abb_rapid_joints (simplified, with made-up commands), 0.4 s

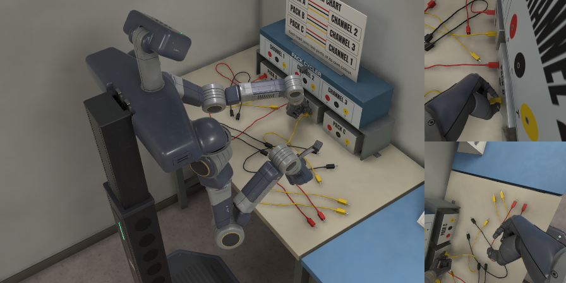R joints 63 13 -45 129 32 -105 107, 422 -210 1028, 53 73 -43, 19 -59 -78, 13, tips 16 27 124, 15 67 125, 7 43 74, -10 40 66, -22 39 59. L joints -7 58 -31 35 4 -76 149, 708 92 900, 61 -32 -73, 20 -82 53, 0, tips 12 -38 123, 15 -60 125, 6 -45 63, -10 -43 56, -22 -41 51. Torso joints 643. Base. Camera -384 -1102 2266, 34 64 -69, 85 -52 -6
T_ROB_R: MoveAbsJ [63.4,12.6,-45.0,128.6,32.0,-105.3,106.8], v10, fine, tool0;
T_ROB_R: g_MoveTo 13.3;
T_ROB_R: Set_thumb [15.6,26.9,123.8];
T_ROB_R: Set_index [15.2,67.1,125.3];
T_ROB_R: Set_middle [6.6,43.3,74.3];
T_ROB_R: Set_ring [-10.0,40.5,66.1];
T_ROB_R: Set_little [-21.7,39.1,59.1];
T_ROB_L: MoveAbsJ [-7.1,57.9,-30.8,35.4,3.6,-76.1,148.9], v10, fine, tool0;
T_ROB_L: g_MoveTo 0.0;
T_ROB_L: Set_thumb [11.8,-37.9,123.1];
T_ROB_L: Set_index [15.5,-60.2,125.5];
T_ROB_L: Set_middle [6.4,-45.3,62.8];
T_ROB_L: Set_ring [-10.4,-42.7,55.6];
T_ROB_L: Set_little [-21.9,-41.4,51.0];
Set_torso [643.2];
Set_base [0.0,0.0,0.0];

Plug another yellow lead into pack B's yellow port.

T_ROB_R: MoveAbsJ [63.2,12.9,-45.1,128.2,32.1,-105.1,107.0], v10, fine, tool0;
T_ROB_R: g_MoveTo 13.1;
T_ROB_R: Set_thumb [16.2,27.6,123.8];
T_ROB_R: Set_index [15.2,67.6,124.9];
T_ROB_R: Set_middle [6.5,43.6,73.7];
T_ROB_R: Set_ring [-10.0,40.4,66.2];
T_ROB_R: Set_little [-21.6,38.7,58.6];
T_ROB_L: MoveAbsJ [-8.2,59.9,-30.5,31.8,3.8,-74.2,149.0], v40, fine, tool0;
T_ROB_L: Set_thumb [23.7,-59.0,114.0];
T_ROB_L: Set_index [20.6,-35.1,115.0];
T_ROB_L: Set_middle [6.3,-45.4,62.7];
T_ROB_L: Set_ring [-10.6,-43.0,55.1];
T_ROB_L: Set_little [-21.5,-41.3,51.1];
Set_base [0.1,0.2,0.0];
